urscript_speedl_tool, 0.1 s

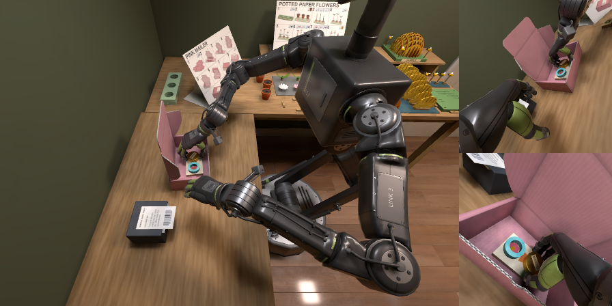R -138 721 571, -3 100 0, -96 -3 -27, 51, tips 15 13 124, 22 79 126, 4 80 125, -12 73 122, -28 76 110. L -56 609 319, -13 99 10, 78 16 -61, 77, tips 15 -1 124, 21 -93 125, 4 -93 125, -13 -93 122, -27 -94 107. Base. Camera 1533, 2 77 63, 100 -2 0

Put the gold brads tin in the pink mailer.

speedl(in_tool([0.000, 0.000, 0.000, 0.00, 0.00, 0.00]), a=5) # right
rq_move(89) # right
set_thumb([0.000, 0.000, 0.000]) # right
set_index([0.000, 0.000, 0.000]) # right
set_middle([0.000, 0.000, 0.000]) # right
set_ring([0.000, 0.018, 0.001]) # right
set_little([0.000, 0.000, 0.000]) # right
speedl(in_tool([0.000, 0.000, 0.000, 0.00, 0.00, 0.00]), a=5) # left
rq_move(49) # left
set_thumb([0.000, 0.000, 0.000]) # left
set_index([0.000, 0.000, 0.000]) # left
set_middle([0.000, 0.000, 0.000]) # left
set_ring([0.000, 0.000, 0.000]) # left
set_little([0.000, 0.000, 0.000]) # left
set_base([0.000, 0.000, 0.00])
